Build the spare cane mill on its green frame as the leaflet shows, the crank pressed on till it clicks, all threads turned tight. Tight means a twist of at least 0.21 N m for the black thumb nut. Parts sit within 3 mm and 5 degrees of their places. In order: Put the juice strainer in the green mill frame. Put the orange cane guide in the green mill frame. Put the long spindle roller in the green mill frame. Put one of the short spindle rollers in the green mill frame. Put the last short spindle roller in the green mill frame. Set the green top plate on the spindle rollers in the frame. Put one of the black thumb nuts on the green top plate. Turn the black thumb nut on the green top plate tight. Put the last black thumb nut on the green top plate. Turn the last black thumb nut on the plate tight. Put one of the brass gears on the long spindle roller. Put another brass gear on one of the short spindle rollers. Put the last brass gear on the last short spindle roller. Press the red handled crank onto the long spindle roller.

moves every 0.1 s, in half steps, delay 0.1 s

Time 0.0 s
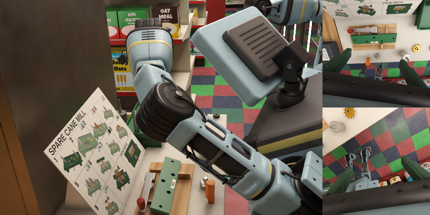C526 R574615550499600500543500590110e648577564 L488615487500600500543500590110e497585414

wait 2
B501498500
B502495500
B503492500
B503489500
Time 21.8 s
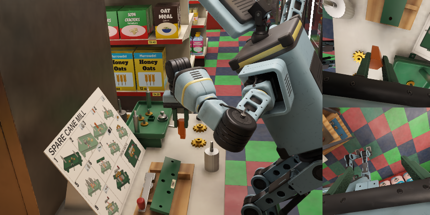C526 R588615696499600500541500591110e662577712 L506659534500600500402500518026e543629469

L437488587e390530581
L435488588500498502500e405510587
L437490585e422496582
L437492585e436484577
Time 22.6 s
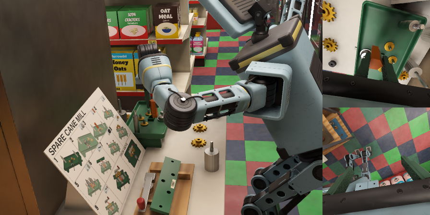C526 R588616696499600500541500591110e662577712 L480656572501600499401501516026e506630504

L480518538e490484524
L491512518e496496511
Le498506502
hold
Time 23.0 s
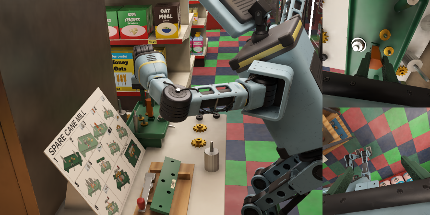C526 R588615696499600500541500591110e662577712 L476659579500600500401500516026e503626511

hold
L500500500
L502504500500500502500
L502510500
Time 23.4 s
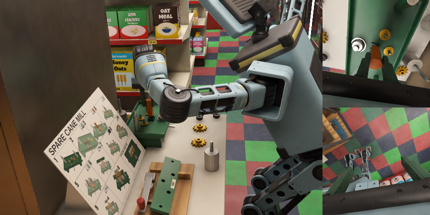C526 R588615696499600500541500591110e662577712 L476659579500600500401500516026e503626511

L504510501498500502500
L502512502
L500512500
L500512500
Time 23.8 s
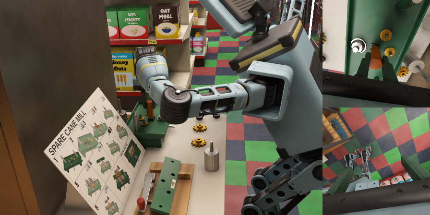C526 R588615696499600500541500591110e662577712 L477661580499600499401499516026e503627510

L500510500
L500510500
L500512500
L500510500
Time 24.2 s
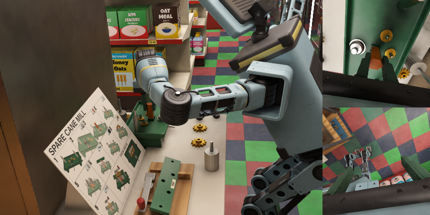C526 R588615696499600500541500591110e662577712 L477664580499600499401499516026e503628510

L500500500
hold
hold
hold
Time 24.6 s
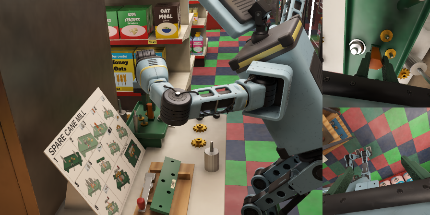C526 R588616696499600500541500591110e662577712 L477664580499600499401499516026e503629510

hold
hold
L500500500500500500510
L500500500500500500508
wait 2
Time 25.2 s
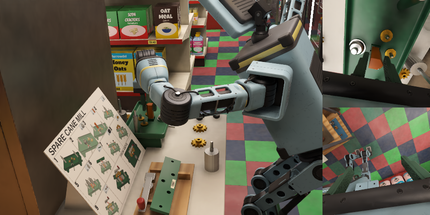C526 R588615696499600500541500591110e662577712 L477664580499600499401499516034e503629510

L500498498
L500482498
L500464500e500478502
L492458503500504500500e497468509
L485460507500508500500e500466512
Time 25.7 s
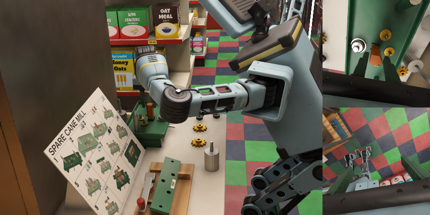C526 R588615696499600500541500591110e662577712 L476658580499600499401499517034e503625511

L477472508500524500500e498470514
L469486509500540500500e497478517
L462494512500550498500e492488526
L456492515500554500497e487494534
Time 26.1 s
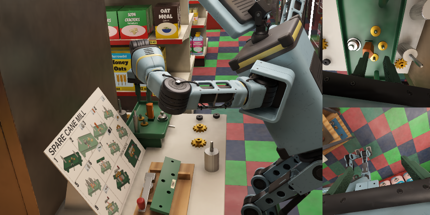C526 R588616696499600500541500591110e662577712 L471654581499600500407499537034e503620513

L452492516500554500500e488496536
L452492516500556500500e490492536
L454492514500556500500e490492538
L454492514500554500500
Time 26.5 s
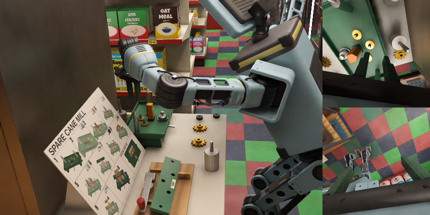C526 R588615696499600500541500591110e662577712 L461652585500600500430500572031e500619521

L452492516500554500500
L452488516500554502500
L454492514500552500500
L458494513500550500500
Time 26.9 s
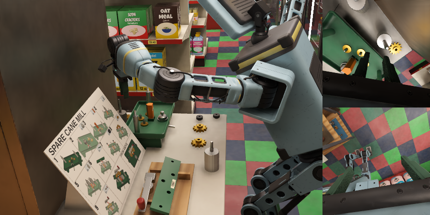C526 R588615696499600500541500591110e662578712 L450650588500600500464500593031e498618531

L465496512500540500500
L477496508500528502500
L488496504498514502500
L496498501
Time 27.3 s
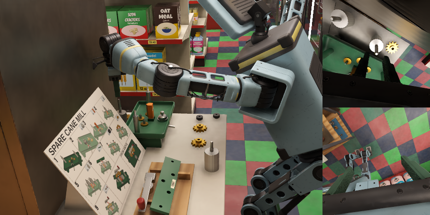C526 R588616696499600500541500591110e662578712 L444649591500600500490500599031e498616540

L500500498500500500500
hold
L500502500
L500516502500504500500
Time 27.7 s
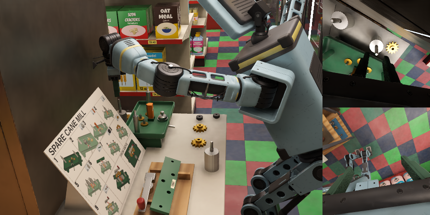C526 R588615696499600500541500591110e662578712 L444649590500600500490500599031e498616540

L502532502500508500500
L502540502500508500500
L500542502
L500544502
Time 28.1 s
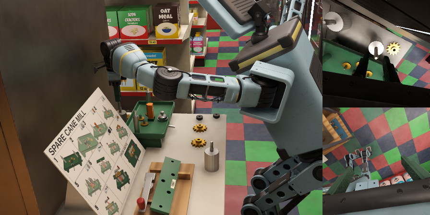C526 R588615696499600500541500591110e662578712 L444655591500600500495500600031e497619538

L500542500
L502538500
L500530500
L500518500
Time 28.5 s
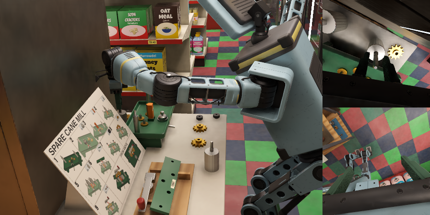C526 R588615696499600500541500591110e662578712 L444665591500600500495500600031e497624536

L500506500
hold
L500500500500500500469
hold
hold
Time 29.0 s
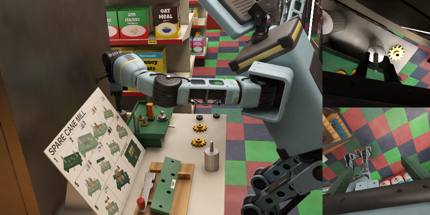C526 R588615696499600500541500591110e662578712 L444666591500600500495500600017e497625536

hold
hold
hold
L500484500
L502466500500502500500
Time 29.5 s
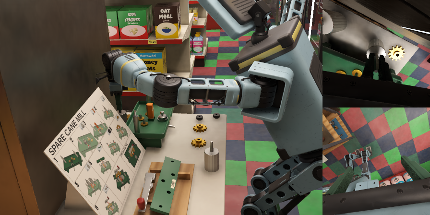C526 R588616696499600500541500591110e662578712 L444665591500600500495500600011e497625536

L504446499500506500500
L510434498500512500500
L519422493500516502500
L532420487500522502500e511452478
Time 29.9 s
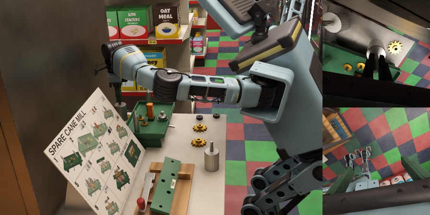C526 R588615696499600500541500591110e662578712 L446654590500600500501500600011e497620537

L549440478500528500500e517452455
L564466471500530498500e520468436
L566490469500528498500e518488434
L559494474500526500500e517496442
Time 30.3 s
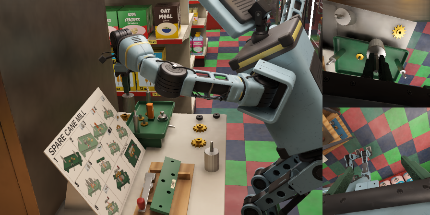C526 R588615696499600500541500591110e662577712 L457644585500600500521500598011e500612528

L547498480500518500500e513500457
L536498486500510498500
L519496493
L506496497500502500500
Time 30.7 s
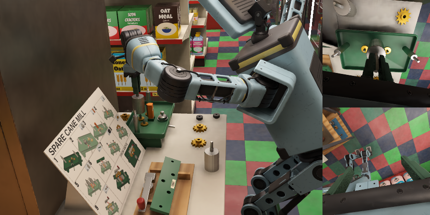C526 R588616696499600500541500591110e662577712 L466644581500600500533500594011e503612518

hold
hold
L500506502
L500512502500498500500
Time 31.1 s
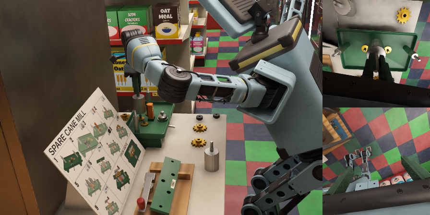C526 R588615696499600500541500591110e662577712 L466644581500600500533500594011e503612517

L500516502
L500516502
L502516500
L502516500
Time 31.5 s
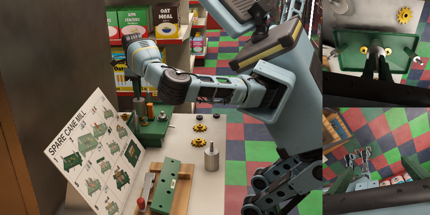C526 R588616696499600500541500591110e662577712 L466648581500600500533500595011e503614517

L500516500
L500514500
hold
hold
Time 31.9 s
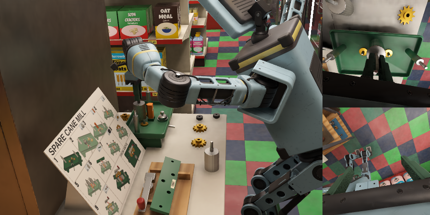C526 R588615696499600500541500591110e662577712 L466652581499600500532500595011e503615516

L502504500500500498510
L502504500500500498509
hold
hold
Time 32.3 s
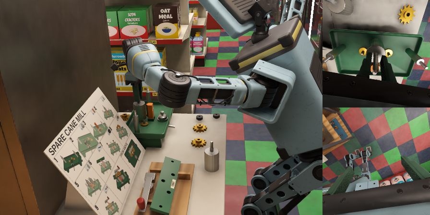C526 R588616696499600500541500591110e662577712 L466652581500600500532500595020e503616516

L500498500
L498480500
L498460500
L500448500
L498446498500496500503e506464511
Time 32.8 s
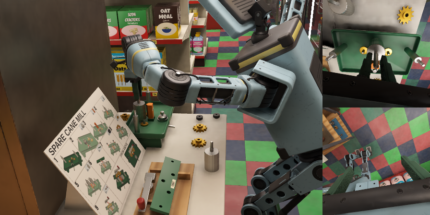C526 R588616696499600500541500591110e662577712 L466648581500600500532500595020e503614517

L495458497500480500500e506468509
L493472495500462498504e505480505
L489484492499450496500
L484490488499446496500
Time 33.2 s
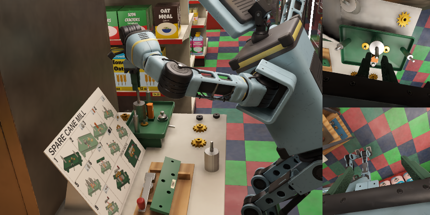C526 R588615696499600500541500591110e662577712 L465639581501600500518500598024e504608519

L479496485501444496500
L477502485502444498500
L482506487504444499500
L487504492506444501500
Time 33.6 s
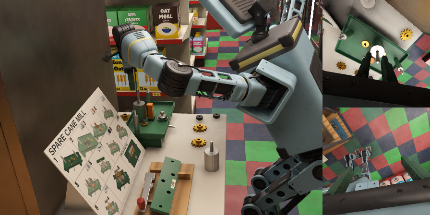C526 R588616696499600500541500591110e662577712 L461638578504600502477499597024e504608519

L489502496506444501500
L489504496506446501500e506496487
L489506494506444501500
L489504494506444501500
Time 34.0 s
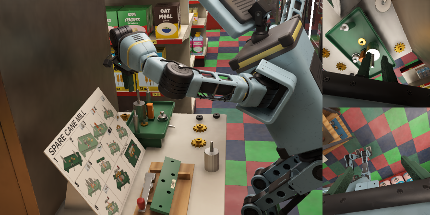C526 R588616696499600500541500591110e662577712 L458639576502600507439495579024e504608517

L487504494506444501500
L487506494506444501503
L487506494506444501500
L487506492506444501500
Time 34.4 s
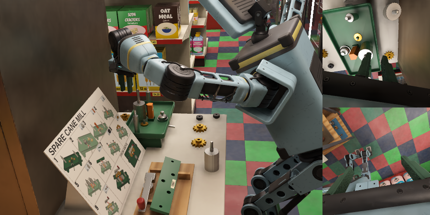C526 R588615696499600500541500591110e662577712 L455640575497599512410492542027e506609513

L484506490506444501500
L484508490506444501500e504500489
L484508490506446499500e508494489
L484506490506446501500e505498491
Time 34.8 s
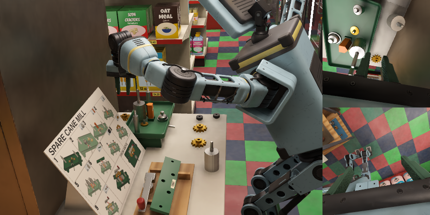C526 R588615696499600500541500591110e662577712 L452641573491599514401491506027e506610511

L484506490506444501500e503504491
L484508490506444501500e505500491
L486506490506446501500
L486506490506446501500
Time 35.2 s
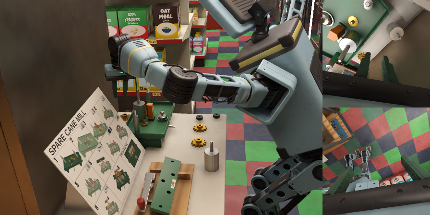C526 R588615696499600500541500591110e662577712 L449643571486598514407491465027e507609509

L486506490506444501500
L487508492506444501500
L487508492506444501500
L488506490506444501500
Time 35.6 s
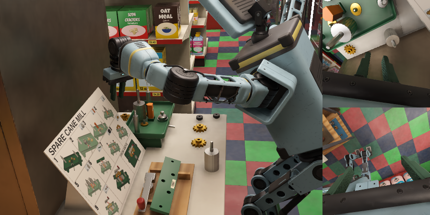C526 R588616696499600500541500591110e662577712 L446644569479597511433494426027e508610508

L488506490506444501500
L490506491506444501500
L490506491506444499500e499494506
L489508492504444499500e499494508
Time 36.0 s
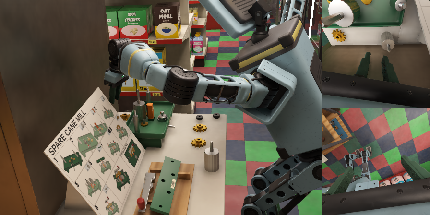C526 R588615696499600500541500591110e662577712 L443646567476597507464497407027e507610508

L484514486503444504500e496494511
L479520481501444504503
L479522481501444504500
L483524485499446504500
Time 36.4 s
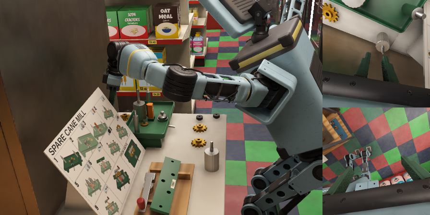C526 R588615696499600500541500591110e662577712 L440648564474596498506500400028e507609510

L490522487497448505500
L492520489497450505500
L495516493499460504500
L495512497500472502500
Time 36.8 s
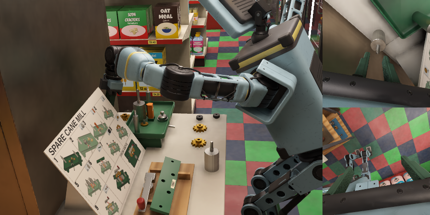C526 R588616696499600500541500591110e662577712 L437653561474596486544499410030e505610514

L498506498500486502500
hold
hold
hold
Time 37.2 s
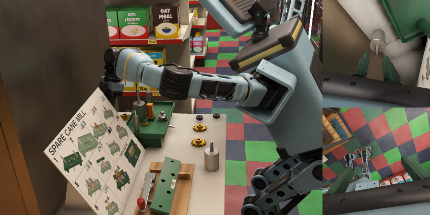C526 R588616696499600500541500591110e662577712 L437655561474595483556500417030e504610516

L497508496500508500500
L497518492500514500500
L494528491500516500500
L491532493500514500500
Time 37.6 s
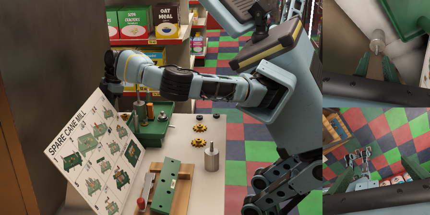C526 R588616696499600500541500591110e662577712 L436657560473595484551500414030e505611514

L491536493
L491532495
L493520497
hold
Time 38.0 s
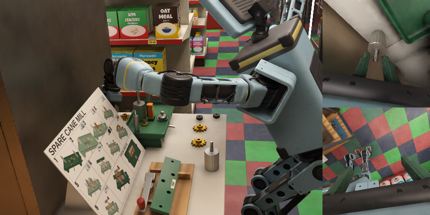C526 R588616696499600500541500591110e662577712 L434664559473595486546500411030e504615513

hold
L502500500500500500470
hold
L500500500
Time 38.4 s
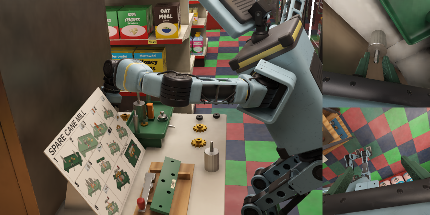C526 R588615696499600500541500591110e662577712 L434665559473595486546500411024e504615513

hold
hold
hold
L505482503e502488502
L513464506500502500500e506478499
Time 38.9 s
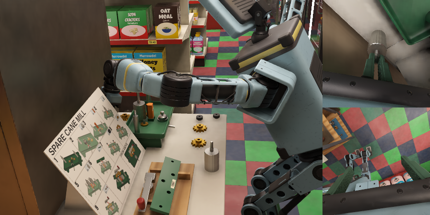C526 R588616696499600500541500591110e662577712 L434665559473595486546500411010e504615513

L524446510500508500500
L536436510500512500500
L549428512500518500500
L561426514500522500500
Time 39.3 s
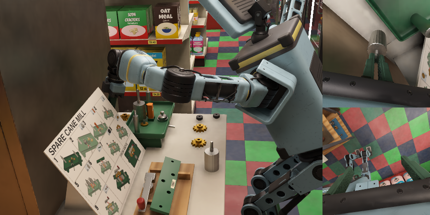C526 R588615696499600500541500591110e662577712 L440654561472595487540499408010e506610511

L578440520500526502500
L591462522500526500500
L593482523502524498500e523494466
L589492522502524500500e521498468
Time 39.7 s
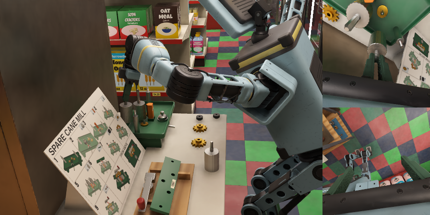C526 R588615696499600500541500591110e662577712 L458643564470595493522500402010e511607504

L570496517500520500500e515498479
L546498511500512500500e508500489
L523498506500506500500e503500495
Le502496500
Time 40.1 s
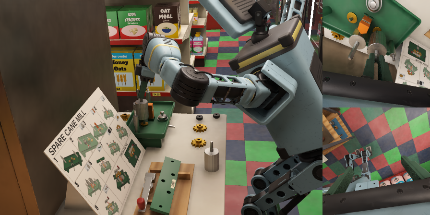C526 R588616696499600500541500591110e662577712 L471643567469595497510500400010e514607499

hold
hold
L499504504
L497512507500498500500
